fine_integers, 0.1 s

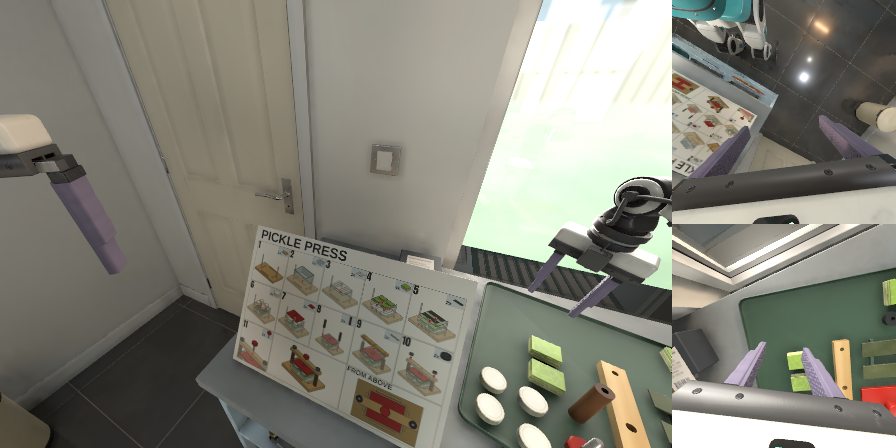R 541 -470 117, 10 5 -99, -78 -61 -11, 66. L 361 354 334, 0 0 -100, -29 96 0, 128. Base. Camera 160 3 522, 86 3 -51, 3 -100 0
54129,-46973,11701,-27419,13358,-1025,6630,36051,35418,33370,-4614,31051,-3,12800,0,0,0

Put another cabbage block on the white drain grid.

52247,-46423,9704,-28263,12125,-734,6630,36052,35405,33372,-4614,31051,1,12800,-2,3,1
